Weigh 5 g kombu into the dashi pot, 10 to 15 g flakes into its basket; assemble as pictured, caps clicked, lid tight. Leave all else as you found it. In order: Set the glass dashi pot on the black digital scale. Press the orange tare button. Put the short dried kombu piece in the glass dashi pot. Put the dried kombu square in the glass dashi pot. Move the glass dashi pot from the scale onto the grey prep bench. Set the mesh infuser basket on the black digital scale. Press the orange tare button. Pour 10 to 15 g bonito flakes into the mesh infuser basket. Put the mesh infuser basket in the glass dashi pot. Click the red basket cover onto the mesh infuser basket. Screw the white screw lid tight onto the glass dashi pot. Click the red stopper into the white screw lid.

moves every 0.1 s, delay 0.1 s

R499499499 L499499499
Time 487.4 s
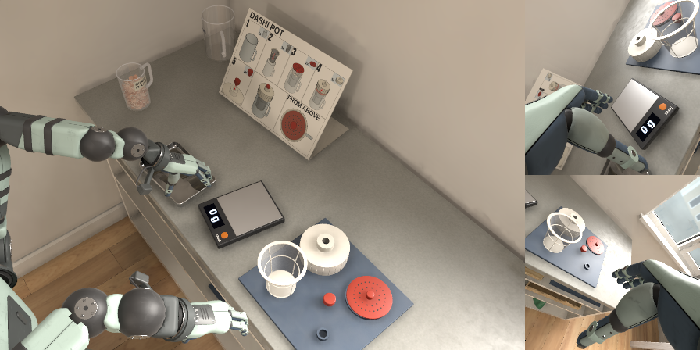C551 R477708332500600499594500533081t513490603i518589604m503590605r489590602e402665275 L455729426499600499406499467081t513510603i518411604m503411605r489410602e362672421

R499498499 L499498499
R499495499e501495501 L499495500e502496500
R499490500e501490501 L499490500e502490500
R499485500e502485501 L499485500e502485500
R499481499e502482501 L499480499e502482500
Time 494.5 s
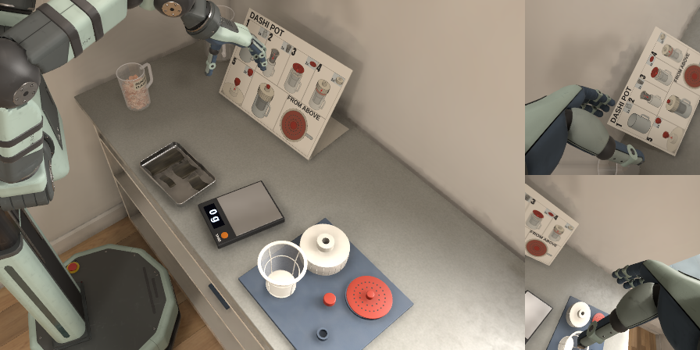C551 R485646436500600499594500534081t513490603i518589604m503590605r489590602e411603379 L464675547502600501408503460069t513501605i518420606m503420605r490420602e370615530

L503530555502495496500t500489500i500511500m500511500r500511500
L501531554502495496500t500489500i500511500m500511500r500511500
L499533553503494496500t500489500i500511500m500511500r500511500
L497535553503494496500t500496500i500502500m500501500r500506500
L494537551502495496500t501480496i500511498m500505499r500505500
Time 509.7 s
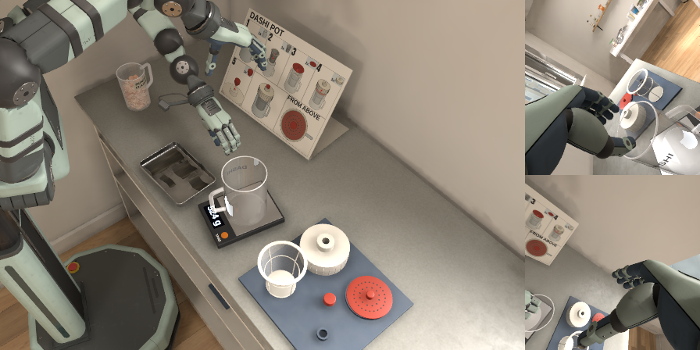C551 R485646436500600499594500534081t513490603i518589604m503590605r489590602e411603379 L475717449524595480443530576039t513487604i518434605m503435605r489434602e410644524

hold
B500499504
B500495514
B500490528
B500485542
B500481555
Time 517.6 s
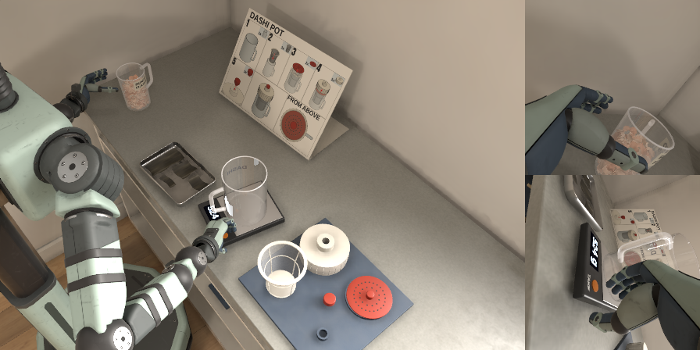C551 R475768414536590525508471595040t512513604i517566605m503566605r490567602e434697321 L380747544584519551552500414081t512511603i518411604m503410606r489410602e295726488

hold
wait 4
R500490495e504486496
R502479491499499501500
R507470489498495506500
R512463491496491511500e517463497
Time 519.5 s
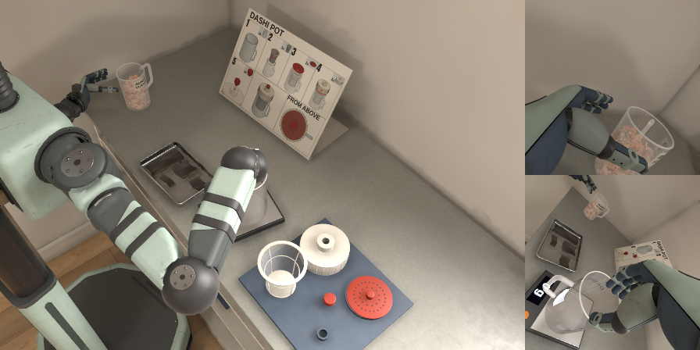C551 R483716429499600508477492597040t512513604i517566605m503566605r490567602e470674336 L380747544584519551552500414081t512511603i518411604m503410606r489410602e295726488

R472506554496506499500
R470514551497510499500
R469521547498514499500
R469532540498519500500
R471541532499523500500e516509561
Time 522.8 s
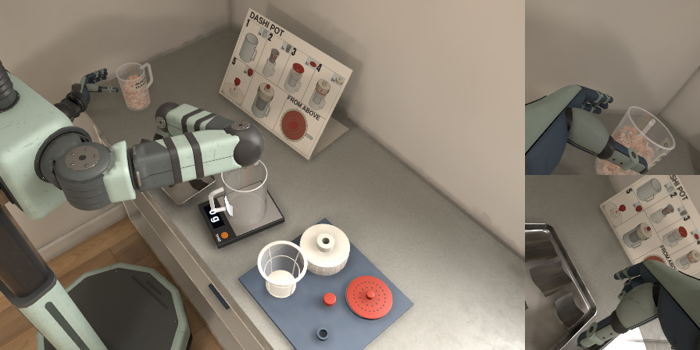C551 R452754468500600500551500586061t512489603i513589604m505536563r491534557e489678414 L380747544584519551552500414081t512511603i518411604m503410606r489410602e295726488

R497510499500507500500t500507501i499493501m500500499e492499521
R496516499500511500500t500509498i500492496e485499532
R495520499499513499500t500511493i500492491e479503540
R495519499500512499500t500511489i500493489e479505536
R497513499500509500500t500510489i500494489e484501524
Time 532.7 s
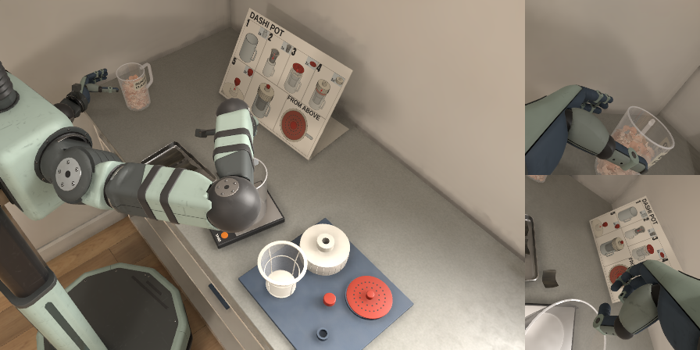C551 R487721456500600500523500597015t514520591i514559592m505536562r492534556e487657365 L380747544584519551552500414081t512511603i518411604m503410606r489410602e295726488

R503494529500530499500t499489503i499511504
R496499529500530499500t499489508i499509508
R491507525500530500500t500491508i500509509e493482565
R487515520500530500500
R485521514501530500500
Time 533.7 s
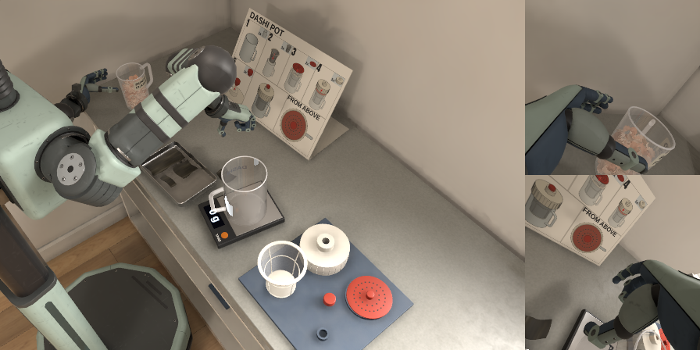C551 R481734477500600499597501525045t513500601i513579602m505536562r492534556e473640428 L380747544584519551552500414081t512511603i518411604m503410606r489410602e295726488

R489529499500529499500e468518541
R490529498500529500500e474524533
R491530497500530500500e476526528
R491530497500530500500e477528525
R490529497500529500500e483532520
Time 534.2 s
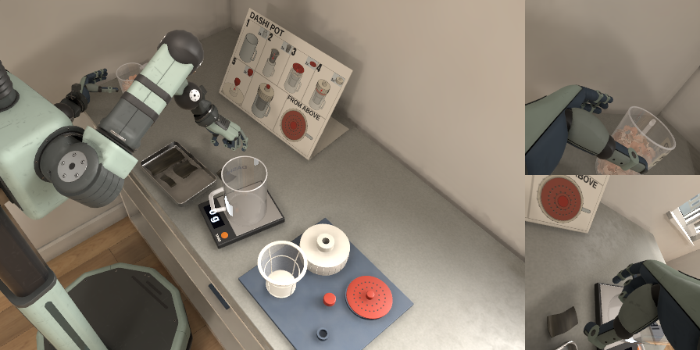C551 R475750477500600500596500471045t513500601i513579602m505536562r492534556e457650449 L380747544584519551552500414081t512511603i518411604m503410606r489410602e295726488

R491529496501528500500
R493525496501524500500
R495518497500517500500
R497509497500510500500
R499503498
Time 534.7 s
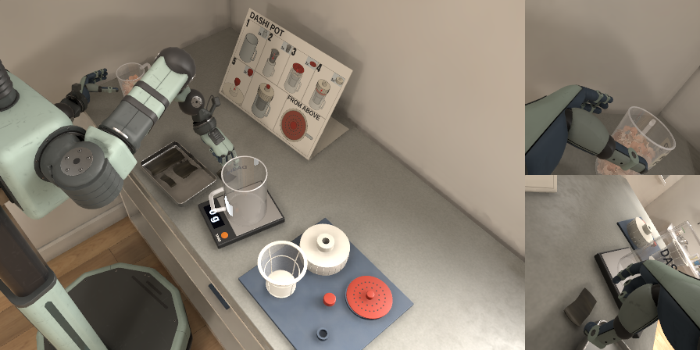C551 R471764476500600500573500432045t513500601i513579602m505536562r492534556e452665456 L380747544584519551552500414081t512511603i518411604m503410606r489410602e295726488

hold
hold
hold
hold
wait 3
R500509499500502500500
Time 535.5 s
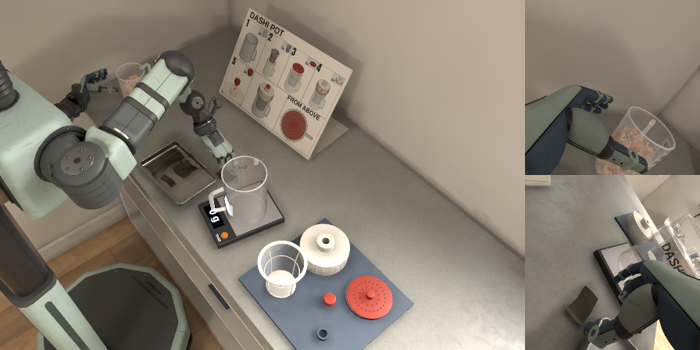C551 R471765476500600500571500429045t513500601i513579602m505536562r492534556e451666456 L380747544584519551552500414081t512511603i518411604m503410606r489410602e295726488

R500519500500504500500
R500526501500505500500
R500527500500504500500
R499523499
R500516499
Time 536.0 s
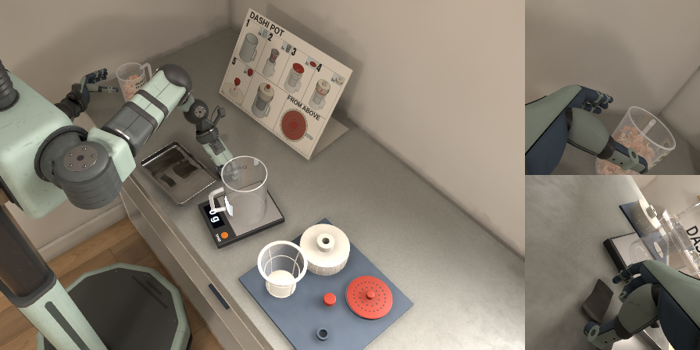C551 R471776476500600500566500425045t513500601i513579602m505536562r492534556e449677458 L380747544584519551552500414081t512511603i518411604m503410606r489410602e295726488

R500510499
R500509498t500501500
hold
hold
hold
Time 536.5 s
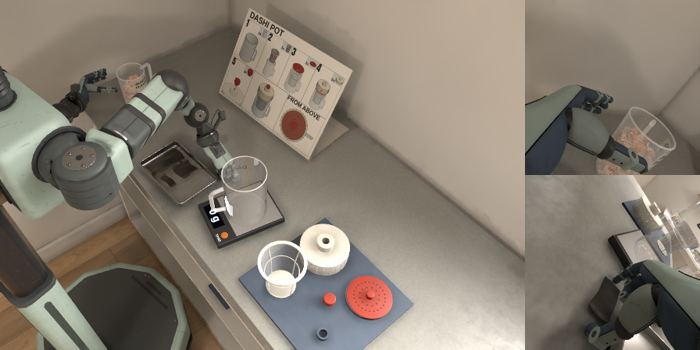C551 R471778477500600501566500425045t511500601i512579602m505536562r492534556e447681458 L379747544584519551552500414081t512511603i518411604m503410606r489410602e295726488

hold
R499511497t502502498i501497498
R499513497t502506494i501494494
Rt502506494
Rt502507494i500492495
Rt502507495i501492495
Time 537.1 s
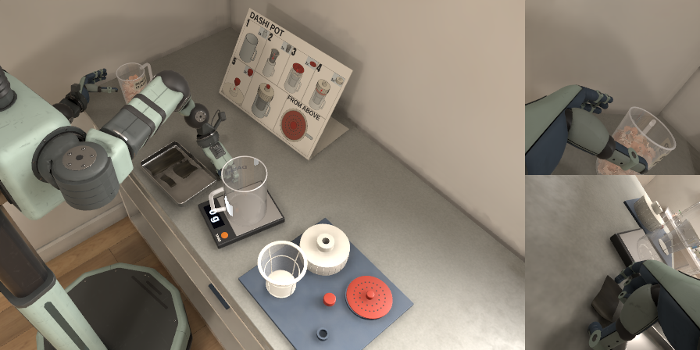C551 R471779477500600501566501425041t511503596i512577596m505536562r492534556e447682458 L379747544584519551552500414081t512511603i518411604m503410606r489410602e295726488

Rt502506497i501492497
R499505498500500500500t501506498i501492498
Rt500502500i500497500
Rt500503500i500494500m500500498r500500498
R500503497t500503500m500500497
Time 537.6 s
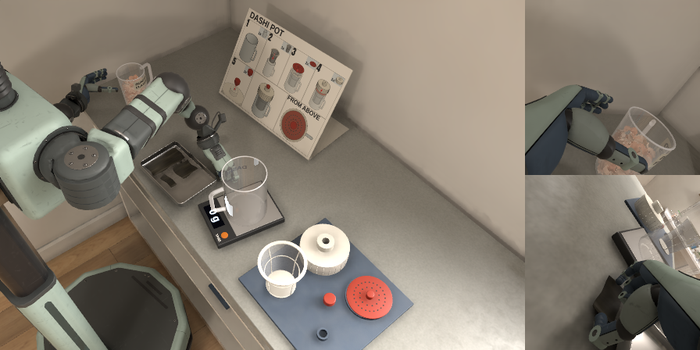C551 R471781477500600500566500425031t513510591i513571591m505536562r492534556e447683458 L380747544584519551552500414081t512511603i518411604m503410606r489410602e295726488

Rr500500497
Rt500504500m500500497
Rm500500497r500500498
hold
Rm500500497r500500498
R499499497
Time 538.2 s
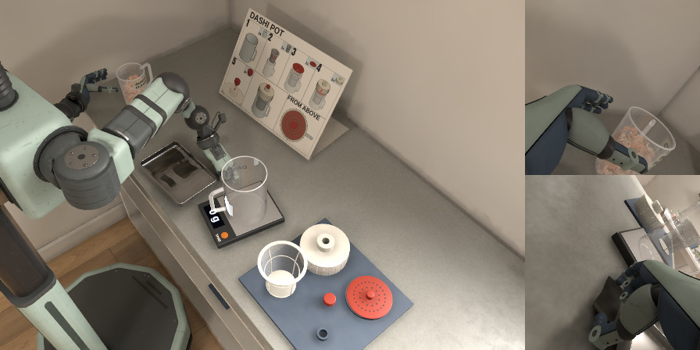C551 R471781477500600500566500425031t512510591i513570591m505537557r492534552e447683458 L380747544584519551552500414081t512511603i518411604m503410606r489410602e295726488

R499494498r500500498
R500489498
R500485498t500504499m500501499r500501498
R500481499
R500480499t501505499i501495499r500501499
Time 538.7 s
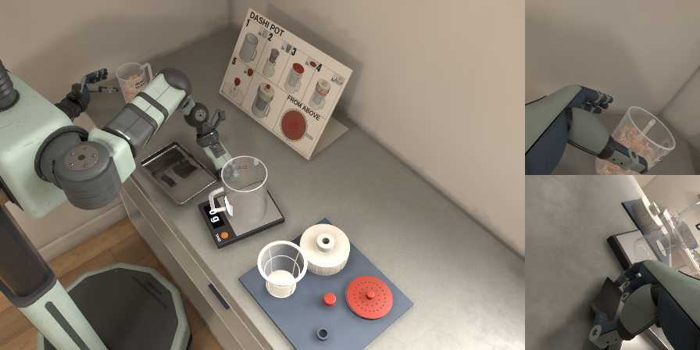C551 R471777476500600500566500425029t512511591i513568592m505537555r492534549e448679458 L380747544584519551552500414081t512511603i518411604m503410606r489410602e295726488

R500487498r500501499
hold
hold
hold
R499491500500496500500
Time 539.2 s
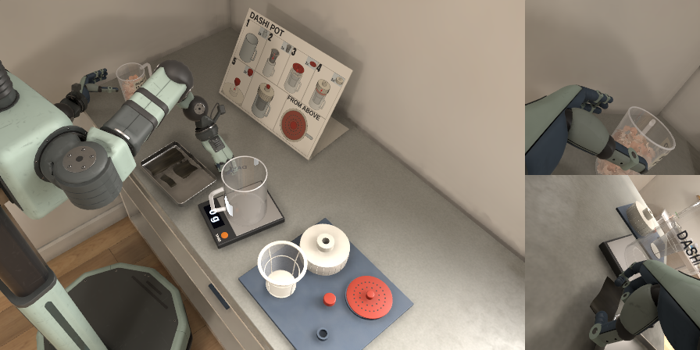C551 R471772476500600500566500425029t513512591i513568592m505538554r492535548e449674457 L380747544584519551552500414081t512511603i518411604m503410606r489410602e295725488

R498480502500491500500
R498465504500485500500
R498454505500480500500
R498445505500476500500
R499441503500474501500
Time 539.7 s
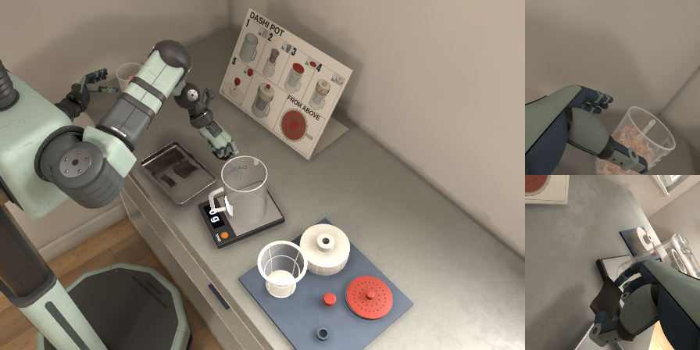C551 R470755479500600500583500444029t513512591i513568592m505538554r492535548e450660456 L380747544584519551552500414081t512511603i518411604m503410606r489410602e295725488

R502440499500473501500
R505441493500473500500
R511446481500473500500
R516456468500473500500e521456445
R521473456500473500500e530469439
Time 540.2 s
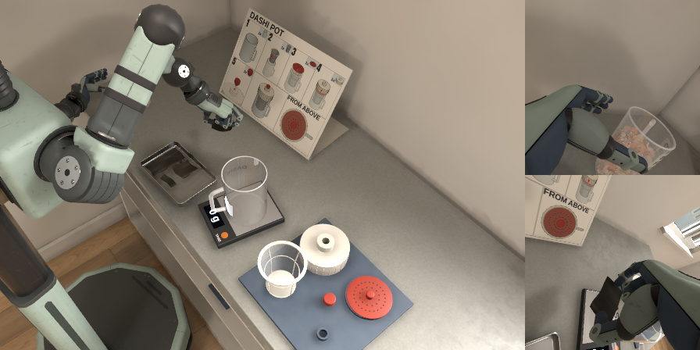C551 R473725474500600500600500490029t513512591i513568592m505538554r492535548e452629440 L380747544584519551552500414081t512511603i518411604m503410606r489410602e295726488

R525489448500474500500e536482434
R526500445500474501500e540495427
R524507446500474501500e541509419
R518514456500479500500e536520429
R512519469500485499500e528527448
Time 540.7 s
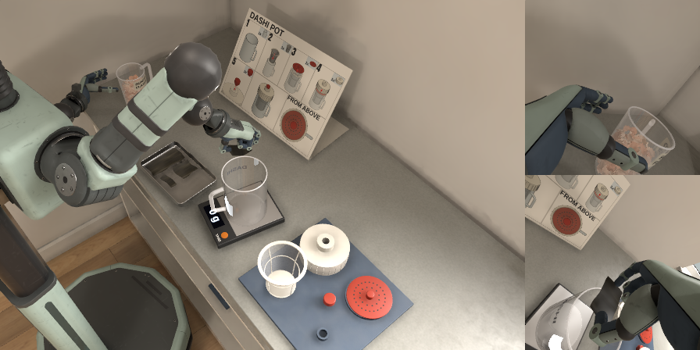C551 R486722448500600500593500537029t513512591i513568592m505538554r492535548e471622402 L380747544584519551552500414081t512511603i518411604m503410606r489410602e295725488

R506520484
R502518495499498500500
R500511500
R499504500500500500500
hold
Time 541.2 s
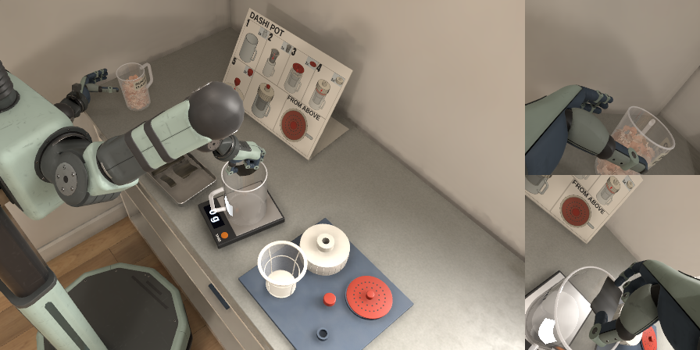C551 R488731443500600500589500546029t513512591i513568592m505538554r492535548e480631390 L380747544584519551552500414081t512511603i518411604m503410606r489410602e295726488

hold
hold
hold
R499499501
hold
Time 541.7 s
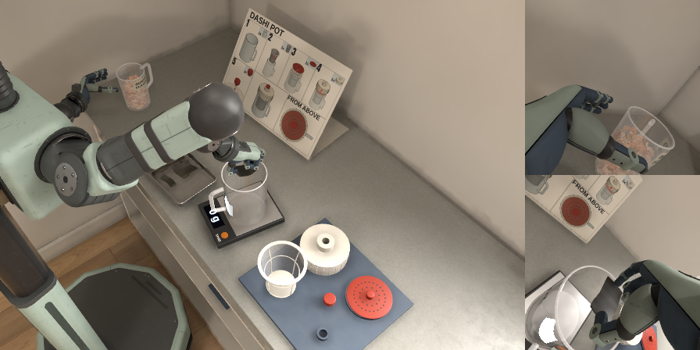C551 R488731442500600500589500546029t513512591i513568592m505538554r492535548e480631389 L380747544584519551552500414081t512511603i518411604m503410606r489410602e295726488

hold
Rt499504499
hold
hold
Rt500502500i500497500
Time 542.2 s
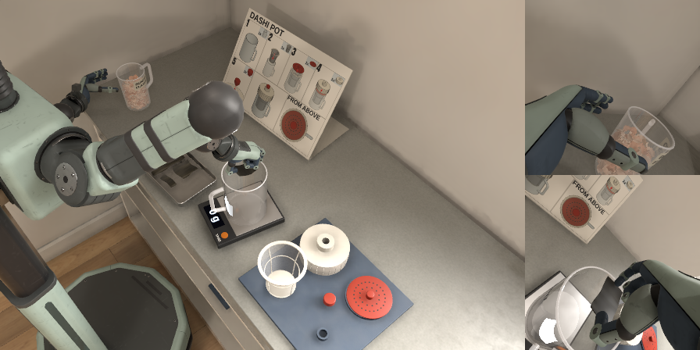C551 R488730442500600500589500546028t513512591i513568592m505538554r492535548e480631390 L380747544584519551552500414081t512511603i518411604m503410606r489410602e295726488

Rt501500500i500499500
Rt501499500i500501500
Rt500499500
Rt499499500i500502500
Rt499498500i500502501
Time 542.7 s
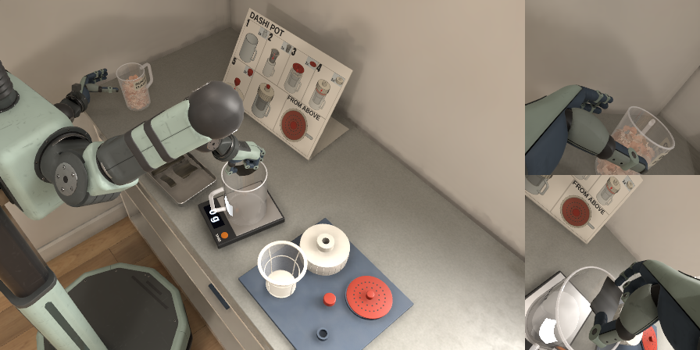C551 R488730442500600500589500546030t513511591i513569592m505538554r492535548e480631390 L380747544584519551552500414081t512511603i518411604m503410606r489410602e295726488

Rt500494504i500506506m500500501r500500501
Rt500491508i500508509m500499504r500499504
Rm500499506r500498505
Rt500497504i500502503m500499506r500499505
Rt500499502m500500504r500500504
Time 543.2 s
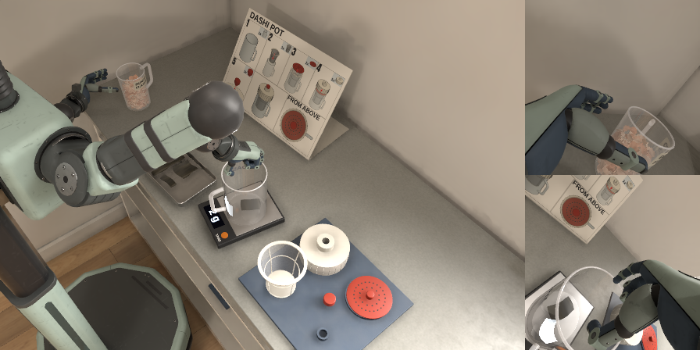C551 R488730442500600500589500546043t512502598i513578601m505536559r492534552e480631390 L380747544584519551552500414081t512511603i518411604m503410606r489410602e295726488

hold
hold
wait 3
R499495499
R499485499
R502477503500497500500
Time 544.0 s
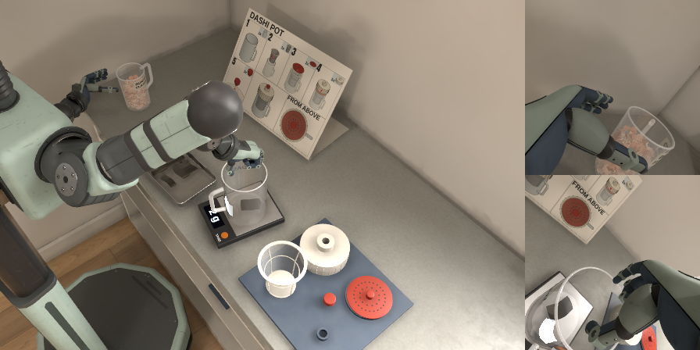C551 R488729442500600500589500546043t512501600i513578601m505537562r492534555e480631390 L380747544584519551552500414081t512511603i518411604m503410606r489410602e295726488

R506475509500492500500
R506480520500484500500
R500488534500477500500
R489497541501473500500
R478504541501471500500
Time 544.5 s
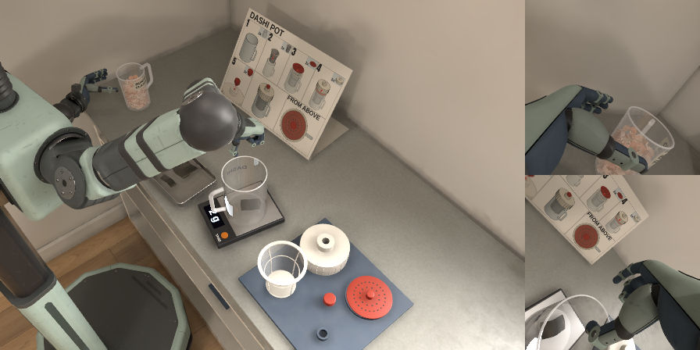C551 R489720453500600500574500568043t512501600i513578601m505537562r492534555e478629382 L380747543584519551552500414081t512511603i518411604m503410606r489410602e295726488

R470509537500471500500
R466513532500471499500e509513523
R464518528501471500500e510516523
R464522524501471500500e509517524
R464525521501471500500e507519527
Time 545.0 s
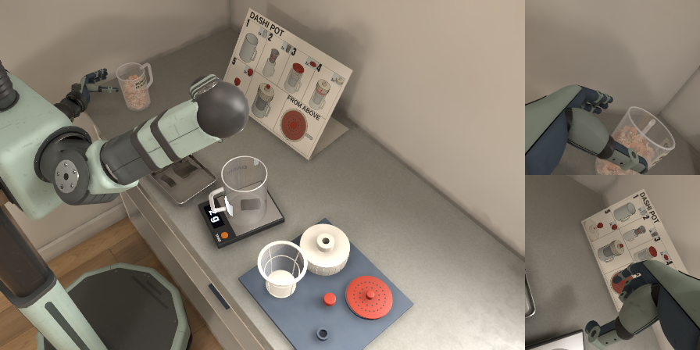C551 R473727472500600500529500596043t512501600i513578601m505537562r492534555e482634393 L380747544584519551552500414081t512511603i518411604m503410606r489410602e295726488

R464527518500471500500e507521528
R465530515500471500500
R465532512501471500500
R467535508501471500500
R469537505500471500500
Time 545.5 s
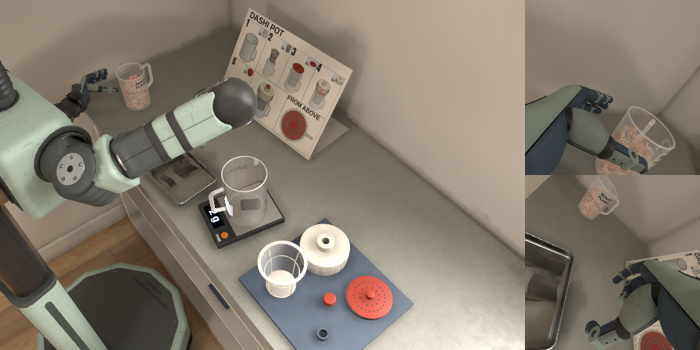C551 R454743481501600500475500597043t512501600i513578601m505537562r492534555e485645409 L380747544584519551552500414081t512511603i518411604m503410606r489410602e295725488

R472539501500472500500
R475539498500473500500
R480532497500477500500
R487522497500484500500
R493513497501491500500
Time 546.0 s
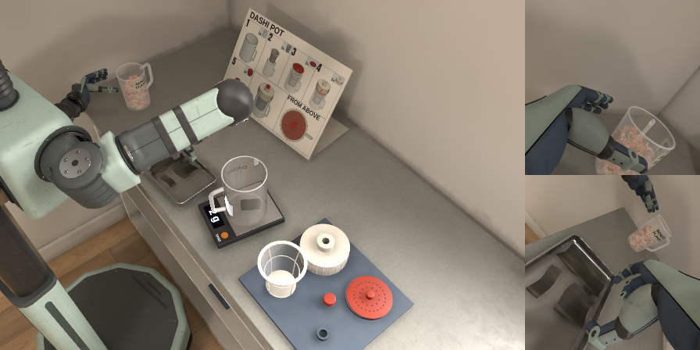C551 R441762481500600500434501575043t512501600i513578601m505537562r492534555e483659424 L380747544584519551552500414081t512511603i518411604m503410606r489410602e295725488

hold
hold
R500499499
hold
R500504498
R502513496499502500500
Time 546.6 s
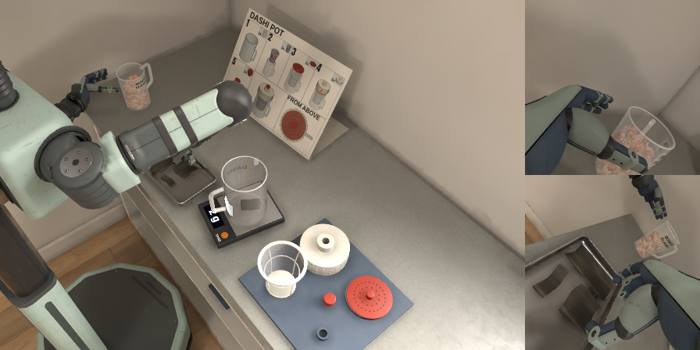C551 R440764481500600500430500572043t512501600i513578601m505537562r492534555e482661426 L380747544584519551552500414081t512511603i518411604m503410606r489410602e295725488

R503522495499503500500
R503527495e503525499
R502525496500501500500e501524501
R501519497
R500513498
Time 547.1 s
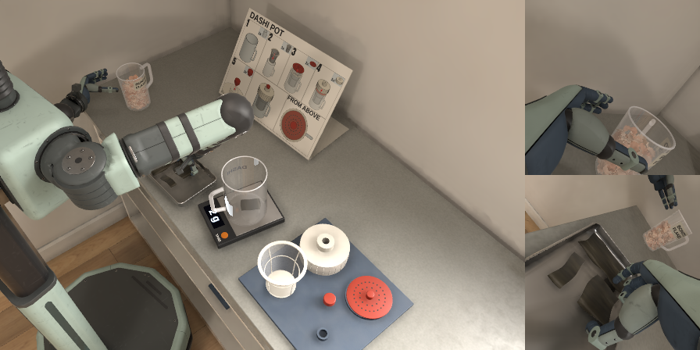C551 R441775479500600499432501574043t512501600i513578601m505537562r492534555e483671427 L380747544584519551552500414081t512511603i518411604m503410606r489410602e295726488

R499509499
R500510498
hold
Rt501501500
hold
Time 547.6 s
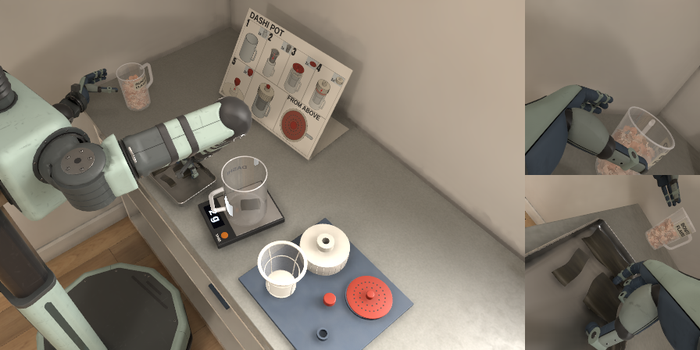C551 R440777480500600500433500574044t512500600i513576600m505537562r492534555e483673428 L380747543584519551552500414081t512511603i518411604m503410606r489410602e295726488

Ri500502501
R501510497t500505496i499498496
R501512497t500506494i499496494
R501512497t501507494i500495494
Rt501506495i501493495
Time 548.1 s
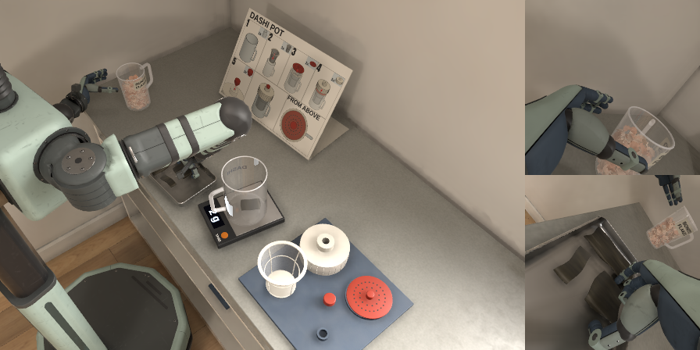C551 R441778480500600500433501574040t512504595i512575595m505537562r492534555e482673428 L380747544584519551552500414081t512511603i518411604m503410606r489410602e295726488

R500507497t501506497i501493497
Rt501507498i501493499
Rt500502500i500498500
Rt500503500i500496500m500500499r500500499
Rt500503500i501494500m500500497r500500497
hold
